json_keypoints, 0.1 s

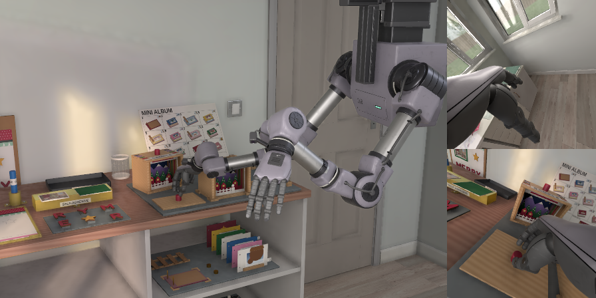R 642 -442 56, 29 -3 -96, 27 -96 11, 26, tips 15 27 125, 22 67 125, 5 67 125, -11 40 66, -27 38 59. L 574 421 291, 15 3 -99, -52 -85 -10, 96, tips 15 12 123, 26 -105 124, 5 -106 125, -16 -106 122, -40 -102 103. Base. Camera 937 1596 747, -22 -94 -25, -97 23 0
{"right": {"points": [607.7, -438.8, 171.0, 636.3, -420.0, 53.7, 648.6, -463.7, 58.6], "thumb": [14.9, 26.7, 124.7], "index": [22.3, 67.5, 125.5], "middle": [5.0, 67.4, 125.5], "ring": [-11.3, 40.0, 65.9], "little": [-27.0, 37.5, 59.3]}, "left": {"points": [556.8, 416.7, 409.6, 544.0, 371.4, 284.9, 604.5, 469.7, 297.0], "thumb": [15.0, 12.0, 123.1], "index": [25.9, -105.4, 124.4], "middle": [5.0, -106.2, 125.3], "ring": [-16.1, -106.4, 121.7], "little": [-39.7, -102.0, 103.2]}, "base": [0.0, 0.0, 0.000]}

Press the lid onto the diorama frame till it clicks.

{"right": {"points": [607.5, -438.8, 156.9, 637.5, -424.2, 40.2, 647.4, -459.5, 44.1], "thumb": [14.9, 31.7, 124.7], "index": [21.3, 62.5, 125.5], "middle": [5.0, 62.4, 125.5], "ring": [-11.3, 39.9, 66.0], "little": [-27.1, 37.5, 59.4]}, "left": {"points": [556.9, 416.7, 409.7, 544.1, 371.3, 285.0, 604.5, 469.6, 297.0]}}
